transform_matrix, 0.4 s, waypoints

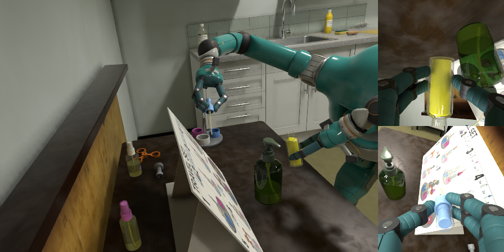R 564 -241 249, 49 64 -59, 87 -37 32, 13, tips 0 -15 144, 12 14 145, -12 17 147. L 421 -37 117, 30 -70 -65, 95 29 12, 28, tips 0 23 144, 12 -22 146, -12 -22 146. Base. Camera 1008 403 527, -45 -80 -39, -84 53 -11
right matrix: 0.012 0.873 0.488 0.564 0.671 -0.369 0.643 -0.241 0.741 0.320 -0.591 0.249; gripper: 0.013; thumb: 0.000 -0.015 0.144; index: 0.012 0.014 0.145; middle: -0.012 0.017 0.147
left matrix: -0.107 0.948 0.300 0.421 0.654 0.294 -0.697 -0.037 -0.749 0.122 -0.651 0.117; gripper: 0.028; thumb: 0.000 0.023 0.144; index: 0.012 -0.022 0.146; middle: -0.012 -0.022 0.146
base: 0.000 0.000 0.000

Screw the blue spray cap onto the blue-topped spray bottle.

right matrix: -0.038 0.918 0.394 0.555 0.881 -0.155 0.447 -0.304 0.472 0.364 -0.803 0.249; gripper: 0.000; thumb: 0.000 0.012 0.129; index: 0.012 -0.008 0.134; middle: -0.012 -0.007 0.136
left matrix: -0.077 0.971 0.225 0.401 0.575 0.227 -0.786 -0.096 -0.815 0.069 -0.576 0.113; gripper: 0.013; thumb: 0.000 -0.008 0.129; index: 0.012 0.003 0.136; middle: -0.012 0.004 0.136
